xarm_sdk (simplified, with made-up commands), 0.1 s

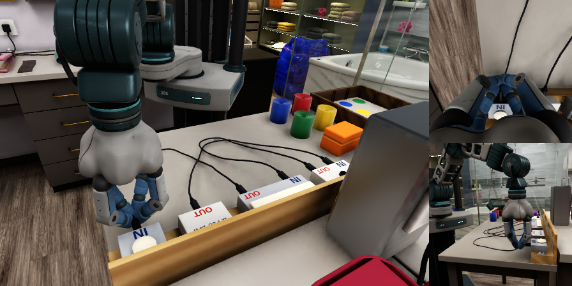R 656 148 47, 0 0 -100, 4 100 0, 0, tips 0 -6 159, 10 0 160, 0 12 156, -13 0 157. Base. Camera 908 333 360, -83 -20 -53, -26 96 5
arm.set_servo_cartesian([656.0, 147.9, 46.5, -180.0, 0.0, 177.6])
arm.set_gripper_position(0)
arm.move_thumb(0.0, -5.7, 159.2)
arm.move_index(10.5, 0.0, 160.0)
arm.move_middle(0.0, 12.4, 156.2)
arm.move_ring(-13.2, 0.0, 156.5)
base.move(0.0, 0.0, 0.0)

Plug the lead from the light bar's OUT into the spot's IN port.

arm.set_servo_cartesian([656.8, 148.7, 46.4, -180.0, 0.0, 177.5])
arm.move_thumb(0.0, 9.3, 147.2)
arm.move_index(-15.5, 0.0, 141.0)
arm.move_middle(0.0, -6.6, 143.2)
arm.move_ring(6.8, 0.0, 142.5)
base.move(0.1, 0.0, 0.0)
